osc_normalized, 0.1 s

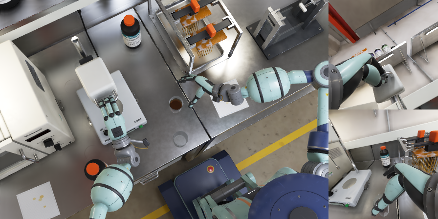R 571 -17 180, 11 70 -70, 99 -14 2, 96, tips 15 -10 124, 21 104 124, 4 104 125, -13 105 122. L 627 271 377, 97 -12 -20, -20 3 -98, 0, tips 16 -43 124, 21 -51 124, 5 -47 121, -12 -49 122. Camera 249 270 1471, 23 -13 -97, -48 -88 1

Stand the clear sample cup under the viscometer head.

[0.011, 0.012, -0.089, 0.065, 0.000, -0.010, -1.00, 0.000, 0.000, 0.000, 0.000, 0.000, 0.000, 0.000, 0.000, 0.000, 0.000, 0.000, 0.000, 0.000, 0.000, 0.000, 0.000, 0.000, 0.000, 1.00, 0.000, 0.000, 0.000, 0.000, 0.000, 0.000, 0.000, 0.000, 0.000, 0.000, 0.000, 0.000]
